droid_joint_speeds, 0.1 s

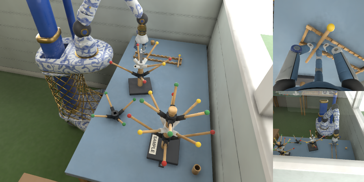R joints -33 27 -20 122 17 33 10, 430 102 39, 1 0 -100, 99 -16 1, 4, tips 0 -15 146, 5 6 145, -6 5 144. Torso joints 457. Base. Camera 469 -1070 819, -4 70 -71, 100 7 1

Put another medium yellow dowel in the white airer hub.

[-0.14, -0.43, -0.17, -0.04, -0.56, 0.43, -0.11, 0.99, 0.000, 0.000, 0.000, 0.000, 0.000, 0.000, 0.000, 0.000, 0.000, 0.000, 0.000, 0.000, 0.00]
